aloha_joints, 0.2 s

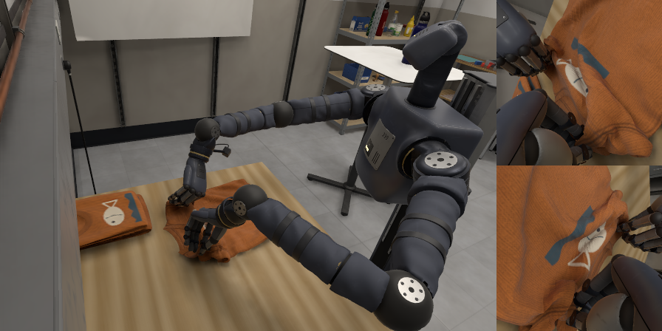R joints 76 -1 -70 48 84 -59 -92, 684 110 32, 61 10 -79, -44 86 -24, 0, tips 15 39 125, 22 52 126, 4 46 125, -13 47 122, -28 49 109. L joints 66 58 -65 100 70 -59 -31, 600 274 33, 33 30 -89, -46 88 13, 0, tips 16 -41 124, 22 -54 127, 3 -49 126, -12 -46 122, -28 -49 109. Torso joints 550. Base. Camera 545 794 637, -5 -83 -55, -99 0 11
[1.146, 1.004, -1.139, 1.754, 1.218, -1.029, -0.546, 0.00, 0.016, -0.041, 0.124, 0.022, -0.054, 0.127, 0.003, -0.049, 0.126, -0.012, -0.046, 0.122, -0.028, -0.049, 0.109, 1.331, -0.016, -1.228, 0.844, 1.468, -1.033, -1.600, 0.00, 0.015, 0.039, 0.125, 0.022, 0.052, 0.126, 0.004, 0.046, 0.125, -0.013, 0.047, 0.122, -0.028, 0.049, 0.109, 0.550, 0.000, 0.000, 0.000]

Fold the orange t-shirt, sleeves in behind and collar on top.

[1.139, 0.997, -1.146, 1.739, 1.219, -1.033, -0.558, 0.00, 0.022, -0.083, 0.098, 0.018, -0.023, 0.110, 0.005, -0.036, 0.118, -0.012, -0.046, 0.122, -0.028, -0.049, 0.109, 1.310, -0.017, -1.216, 0.832, 1.478, -1.018, -1.622, 0.00, 0.022, 0.084, 0.097, 0.017, 0.023, 0.111, 0.006, 0.035, 0.118, -0.013, 0.047, 0.122, -0.028, 0.049, 0.109, 0.550, 0.000, 0.000, 0.001]
